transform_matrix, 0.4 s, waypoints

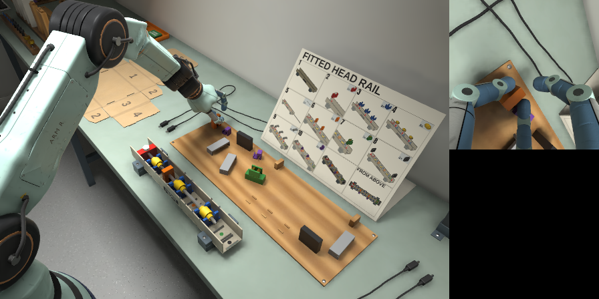R 682 121 49, 57 -11 -82, 24 -93 29, 27, tips 0 -21 147, 18 11 147, -19 10 147. Base. Camera -44 -484 752, 57 46 -67, 61 -79 -2
matrix: 0.789 0.239 0.566 0.682 0.358 -0.927 -0.109 0.121 0.498 0.289 -0.817 0.049; gripper: 0.027; thumb: 0.000 -0.021 0.147; index: 0.018 0.011 0.147; middle: -0.019 0.010 0.147
base: 0.000 0.000 0.000

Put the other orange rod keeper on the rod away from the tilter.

matrix: 0.789 0.239 0.565 0.682 0.358 -0.927 -0.109 0.122 0.498 0.289 -0.818 0.049; gripper: 0.015; thumb: 0.000 -0.016 0.147; index: 0.013 0.008 0.147; middle: -0.014 0.008 0.147
base: -0.001 0.000 0.000
